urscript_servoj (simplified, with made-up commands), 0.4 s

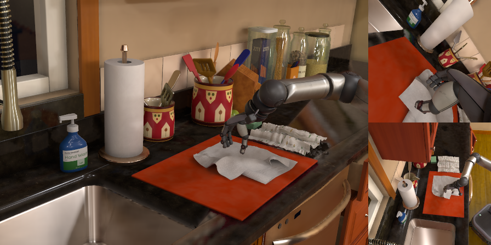R joints 128 78 57 109 -118 -87 82, 481 -381 1012, 0 0 -100, 61 -79 0, 44, tips 12 11 105, 18 67 105, 3 68 105, -10 68 102. Torso joints 764. Camera 818 771 1487, -16 -93 -33, -99 15 5
servoj([2.2402, 1.3606, 0.9932, 1.9069, -2.0623, -1.5135, 1.4338])
rq_move(116)
set_thumb([0.012, 0.011, 0.105])
set_index([0.018, 0.067, 0.105])
set_middle([0.003, 0.068, 0.105])
set_ring([-0.010, 0.068, 0.102])
set_torso([0.764])

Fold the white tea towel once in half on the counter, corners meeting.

servoj([2.2282, 1.3490, 0.9849, 1.9034, -2.0706, -1.5072, 1.4715])
rq_move(115)
set_thumb([0.013, 0.011, 0.105])
set_index([0.018, 0.068, 0.105])
